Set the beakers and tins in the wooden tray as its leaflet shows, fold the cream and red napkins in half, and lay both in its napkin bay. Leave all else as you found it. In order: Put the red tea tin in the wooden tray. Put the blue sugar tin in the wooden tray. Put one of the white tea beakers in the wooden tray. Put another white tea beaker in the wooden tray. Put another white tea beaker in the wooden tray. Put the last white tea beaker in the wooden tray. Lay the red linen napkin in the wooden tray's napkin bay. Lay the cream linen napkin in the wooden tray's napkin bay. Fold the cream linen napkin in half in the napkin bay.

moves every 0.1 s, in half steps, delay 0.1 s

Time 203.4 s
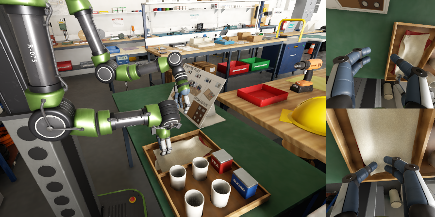C528 R491633398499600500539500408014t500484646i512515647m488515647e418561355 L518607446500600500539500408045t500531645i512470647m488469647e425560466

R491506518
R489502518
R489500518
R489500518
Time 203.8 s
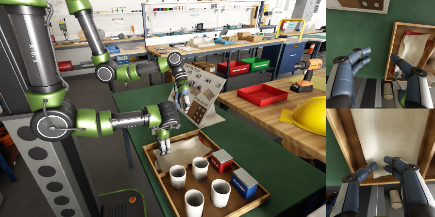C528 R491634401500600500539500408014t500484646i512515647m488515647e418561355 L518607446500600500539500408045t500531645i512470647m488469647e425560466

R491500518
R491500518
R491500516
R492500512
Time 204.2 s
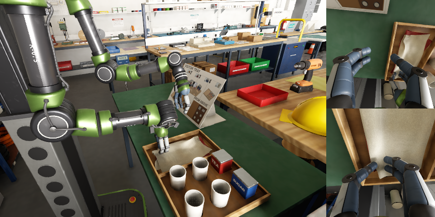C528 R489635404500600500539500408014t500484646i512515647m488515647e419561354 L518607446500600500539500408045t500531645i512470647m488469647e425560466

hold
hold
hold
R500500498507500503500
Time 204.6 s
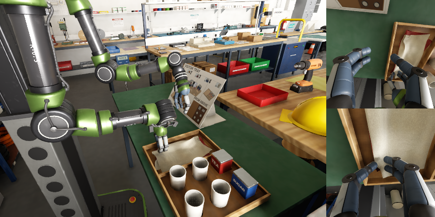C528 R488635405500600500539500408014t500484646i512515647m488515647e419561354 L518607446500600500539500408045t500531645i512470647m488469647e425560466

R499500496515500505500
R501500494522500508500
R500500492527500511500
R500502492529500511500
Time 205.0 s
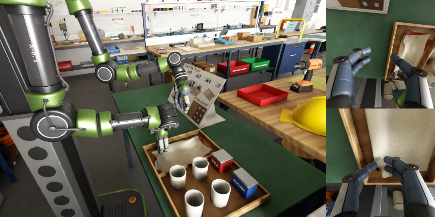C528 R488635405496600509539510408014t500484646i512515647m488515647e418561355 L518607446500600500539500408045t500531645i512470647m488469647e425560466

R500502492529500511500
R498504492525500511500
R499502496520500510500
R496502501516500507500
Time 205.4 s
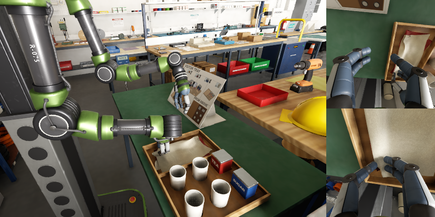C528 R489635404489596525537527411014t500484646i512515647m488515647e420561357 L518607446500600500539500408045t500531645i512470647m488469647e425560466

R495500507511500504500
R494498511509500502500
R492498512509500504500
R492498512509500504500
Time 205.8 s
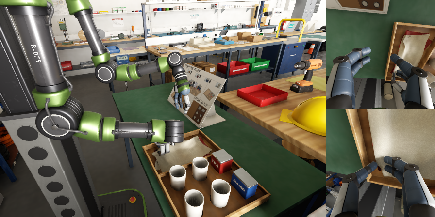C528 R488635406486594532536535414014t500484646i512515647m488515647e422561357 L518607446500600500539500408045t500531645i512470647m488469647e425560466

R492500512509500504500
R493498514509500502500
R493500514509500502500
R492498512509500502500
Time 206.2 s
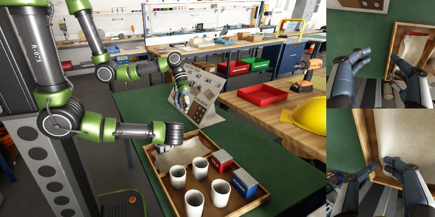C528 R487635408484592537536540416014t500484646i512515647m488515647e422561358 L518607446500600500539500408045t500531645i512470647m488469647e425560466

R494498511507500503500
R495498507505500503500
hold
hold
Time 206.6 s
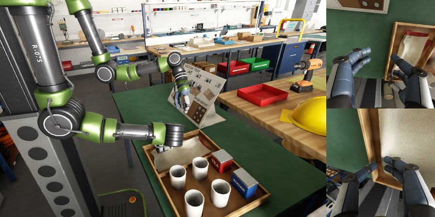C528 R486635410483590540535544417014t500484646i512515647m488515647e423562358 L518607446500600500539500408045t500531645i512470647m488469647e425560466

R498500500
hold
R498496500
R498476500495500497500 L493498504
R500456502489500494500 L485496507
R513452504482500491500 L479496508
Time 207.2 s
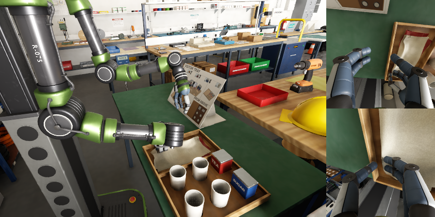C528 R486634410483590540535543417014t500484646i512515647m488515647e422562358 L517607446500600500539500408045t500531645i512470647m488469647e425560466

R529460502478500490500 L475496509
R555474501471500487500 L472494512
R578486501465500487500 L470494514
R592492502460500483500 L469494516
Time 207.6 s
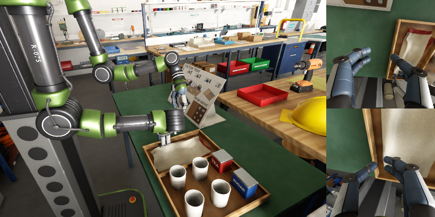C528 R491627410488595528537530412014t500484646i512515647m488515647e422562357 L514606448500600500539500408045t500531645i512470647m488469647e421561467

R598496501458500482500 L465494517
R598496501458500482500 L463492518
R598496501458500482500 L460492516
R598494501458500482500 L462492516
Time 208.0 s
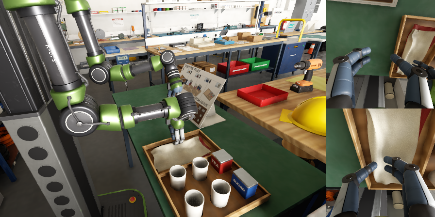C528 R508627409498600504539505408014t500484646i512515647m488515647e435562361 L508605451500600500539500408045t500531645i512470647m488469647e415561467

R600494501457500480500 L462494516
R600496501457500480500 L465494517
R600498501457500480500 L465494517
R592504502462500483500 L466492515
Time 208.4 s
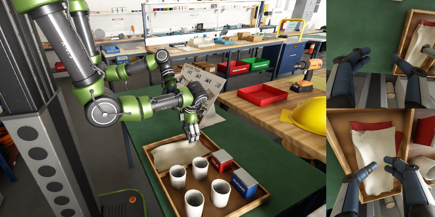C528 R526626409508597479538477410014t500484646i512515647m488515647e450559368 L502604453500600500539500408045t500531645i512470647m488469647e410562467

R582512502466500484500 L470494512
R563526500477500488500 L479494508
R545540499486500493500 L487498505
R528546498 L492498502
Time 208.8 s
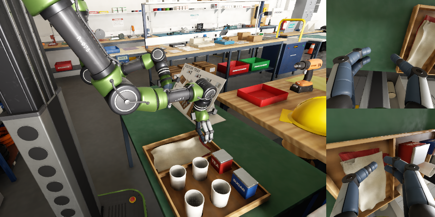C528 R541628408517590459535456417014t500484646i512515647m488515647e463554377 L497603456500600500539500408045t500531645i512470647m488469647e405562467

R518546498
R510534498
R504522497
R500510492
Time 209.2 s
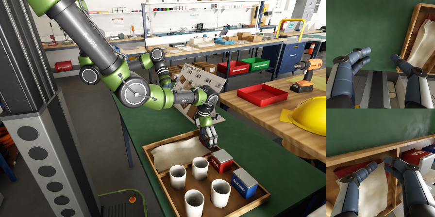C528 R545636408518588456534453419014t500484646i512515647m488515647e469551380 L497603456500600500539500408045t500531645i512470647m488469647e404562467

R499504484
R498500480
R498500478
R499500476t500499500
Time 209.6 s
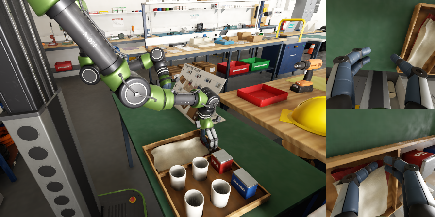C528 R546638406518588457534453418013t500485645i512515647m488515647e469551379 L497603456500600500539500408045t500531645i512470647m488469647e404562467

R500500478
R499500484
Rt500498501
hold
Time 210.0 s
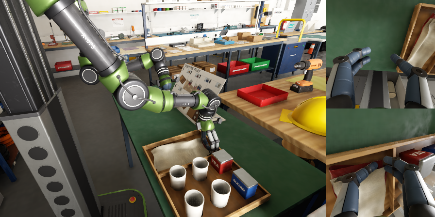C528 R546638403518588457534453418013t500485645i512515647m488515647e468552377 L497603456500600500539500408045t500531645i512470647m488469647e404562467

hold
hold
hold
Rt500498501
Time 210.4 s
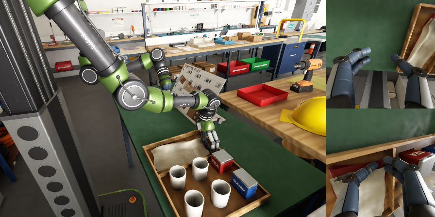C528 R546638403518588457534453418013t500485645i512515647m488515647e468552377 L497603456500600500539500408045t500531645i512470647m488469647e404562467

hold
Rt500497501
hold
R498498498
R498482498
R496462501t500494501i500503500m500503500
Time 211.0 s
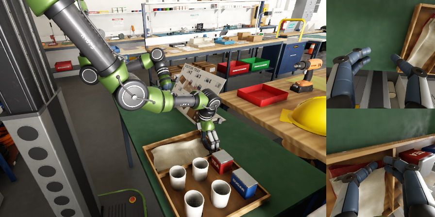C528 R546637403518588457534453418014t500484646i512515647m488515647e468552377 L497603456500600500539500408045t500531645i512470647m488469647e404562467

R491440504504500501500t500488500i500511500m500511500
R480426510511500504500t500486499i500515500m500515500
R465416517520500510500t500490499
R452408524529500513500
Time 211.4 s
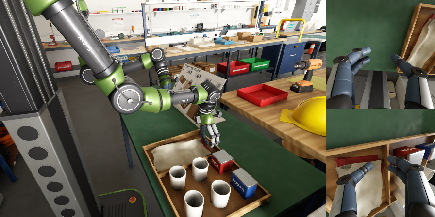C528 R543626404516591462535459416041t500470646i512528647m488528647e463555374 L497603456500600500539500408045t500531645i512470647m488469647e404562467

R444406527536500515500
R438404529538500517500
R438406529540500517500
R440408528538500517500
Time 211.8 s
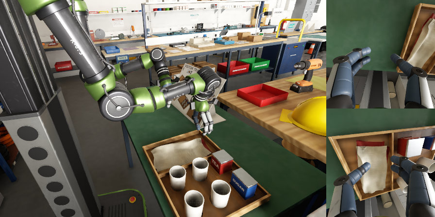C528 R534612409509598480538478410045t500468645i512530647m488530647e457557371 L497603456500600500539500408045t500531645i512470647m488469647e404562467

R450422524532500516500
R459440520525500511500
R476464513516500507500
hold
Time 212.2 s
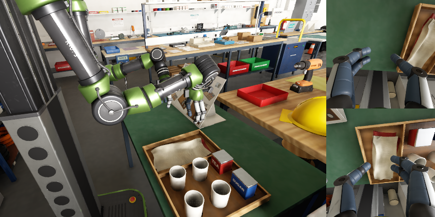C528 R526599414501600498539498408045t500468645i512530647m488531647e453558368 L497603456500600500539500408045t500531645i512470647m488469647e404562467

hold
hold
hold
hold
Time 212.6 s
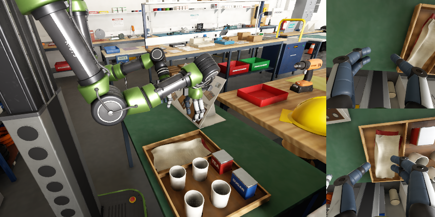C528 R525598414500600500539500408045t500468645i512530647m488531647e453559368 L497603456500600500539500408045t500531645i512470647m488469647e405562467

hold
hold
hold
hold
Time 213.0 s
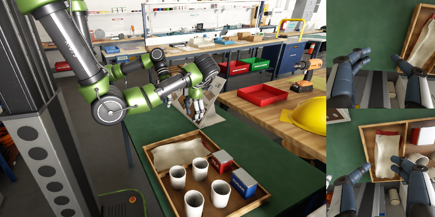C528 R525598414500600500539500408045t500468645i512530647m488531647e453559368 L497603456500600500539500408045t500531645i512470647m488469647e404562467

hold
hold
hold
hold
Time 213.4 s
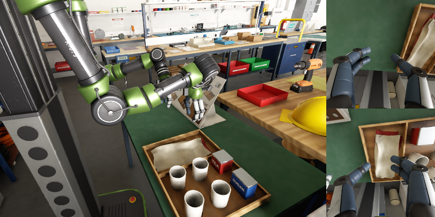C528 R525598414500600500539500408045t500468645i512530647m488531647e453559368 L497603456500600500539500408045t500531645i512470647m488469647e404562467

done
